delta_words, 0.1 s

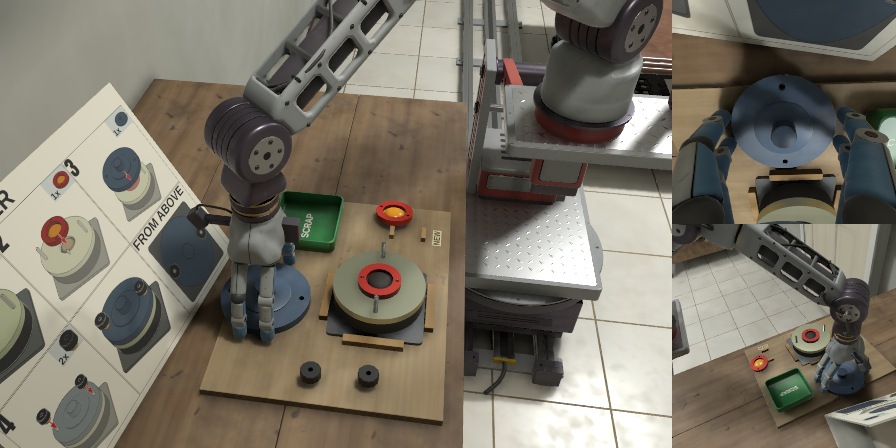R -99 687 620, 0 100 0, 16 0 99, 121, tips 19 -69 148, 18 68 149, -18 68 149, -18 -68 149. Base. Camera 720, 0 67 74, 100 0 0

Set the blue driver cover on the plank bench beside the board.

R right 1 up 31 ccw 1 open 3t500498499i500501499m500501499r500499499 B500500500
